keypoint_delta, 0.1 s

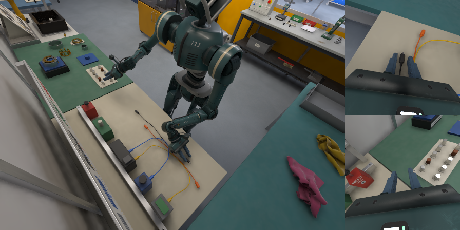R -380 713 841, -82 57 -3, -3 1 100, 30. L 169 824 343, 57 61 -55, -69 1 -72, 28. Base. Camera 855, 8 79 61, 99 -10 0

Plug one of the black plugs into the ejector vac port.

R500500500 L503511496500500500500500500 B500500500
